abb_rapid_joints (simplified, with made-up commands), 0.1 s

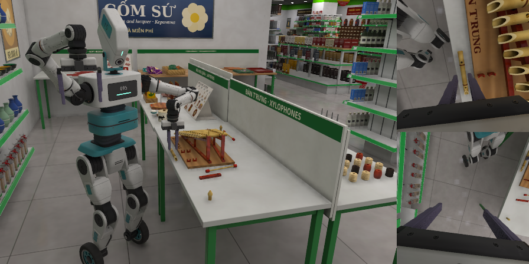R joints -17 138 27 70 -47 106 -145, 420 -429 447, 0 0 -100, 50 87 0, 128. L joints 71 47 -84 123 75 -90 39, 361 171 53, 0 0 -100, 59 81 0, 31. Torso joints 383. Base. Camera 1565 -1138 739, -58 75 -31, 79 62 2
T_ROB_R: MoveAbsJ [-16.6,138.1,26.9,69.9,-46.5,106.0,-144.8], v10, fine, tool0;
T_ROB_R: g_MoveTo 128.0;
T_ROB_L: MoveAbsJ [71.1,47.4,-84.2,122.8,74.7,-89.8,38.5], v10, fine, tool0;
T_ROB_L: g_MoveTo 30.8;
Set_torso [383.4];
Set_base [0.0,0.0,0.0];

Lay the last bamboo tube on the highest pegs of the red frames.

T_ROB_L: MoveAbsJ [70.7,47.2,-84.4,122.6,74.3,-89.5,38.6], v40, fine, tool0;
